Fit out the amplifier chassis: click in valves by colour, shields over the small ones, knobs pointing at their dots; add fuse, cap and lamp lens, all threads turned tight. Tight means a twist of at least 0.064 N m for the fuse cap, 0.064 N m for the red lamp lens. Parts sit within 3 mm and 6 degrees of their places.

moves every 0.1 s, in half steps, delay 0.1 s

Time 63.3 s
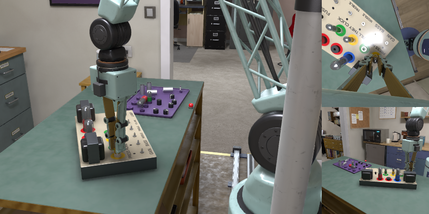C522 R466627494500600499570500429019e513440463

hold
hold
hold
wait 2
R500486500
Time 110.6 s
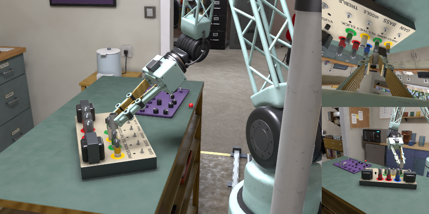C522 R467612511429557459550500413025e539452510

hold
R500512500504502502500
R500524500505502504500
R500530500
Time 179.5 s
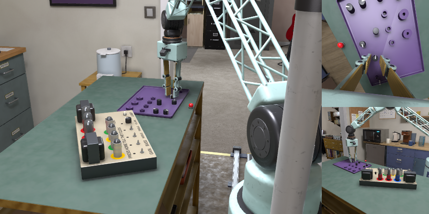C522 R514641654500600500427500568037e538495556

hold
hold
R500500500500500500463
hold
hold
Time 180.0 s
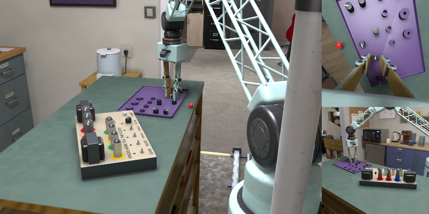C522 R514642654500600500427500568037e537495556

hold
hold
hold
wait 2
R501486498
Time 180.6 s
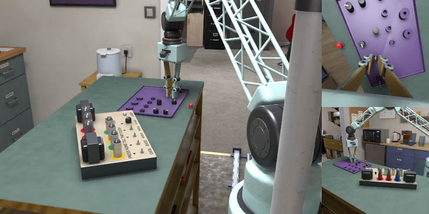C522 R514642654500600500427500568022e537496556

R501470498500502500500
R498452495500506500500
R494442487500508500500
R488434461498510499500
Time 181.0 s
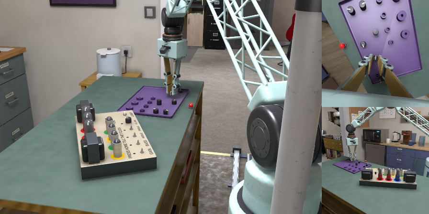C522 R513636654500600501428499570022e538492554

R479436435498512499500
R471448417498512499500
R467464407498512499500
R464478403496512498500
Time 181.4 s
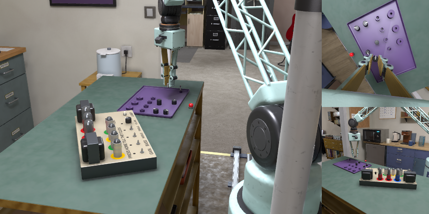C522 R509623641500600502435498576022e537478542

R464482401494512500500
R464486401496512500500
R465490400496512500500
R465492400496512500500
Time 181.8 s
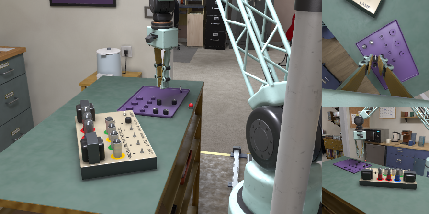C522 R501619619500600502442498582022e533466527

R465494400496512500500
R464496401496512500500
R465498400496514500500
R465498400496512500500
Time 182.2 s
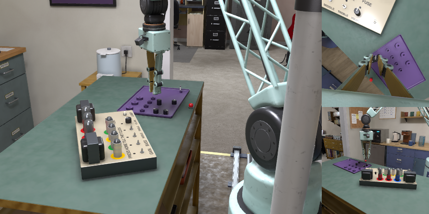C522 R493617597500600503450498587022e530456513

R465498400496512500500
R464500401496512500500
R464504401495512502500
R463506399495514502500
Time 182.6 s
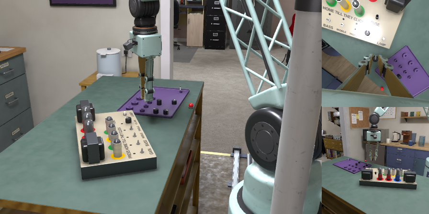C522 R485617576501600503459498591022e527450500

R465508400496514500500
R466510402496512500500
R468516409496510500500
R474520431495508502500
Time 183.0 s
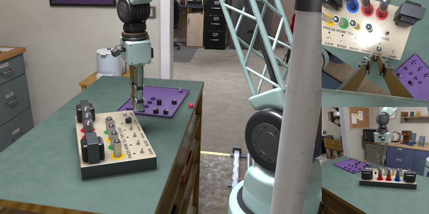C522 R477619554501600502469498595022e523445489

R482524454495506502500
R492524477495504502500
R497522492
R498512499
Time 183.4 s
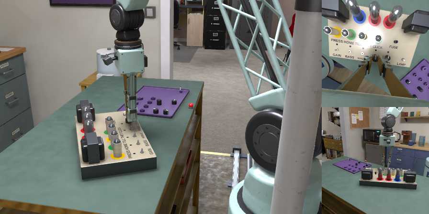C522 R473623542500600501473499596022e519445486

hold
R500500500
hold
hold
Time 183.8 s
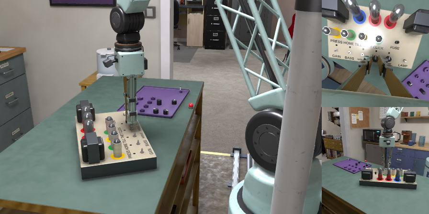C522 R473625542500600500474500596022e518446488

hold
R500504500
R498510499500498500500
R497514501
R499514502
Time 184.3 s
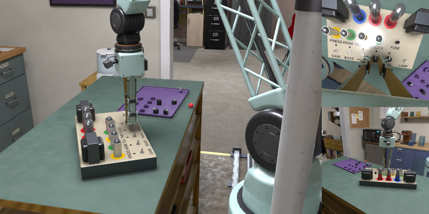C522 R473626542500600500473500596022e518447488

R500514500
R501514498
R500514500
R502514501
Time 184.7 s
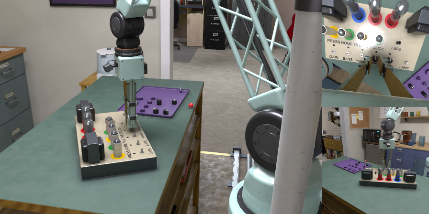C522 R473629542500600500473500596022e516448490

R500514500
R500518500
R500520500
hold
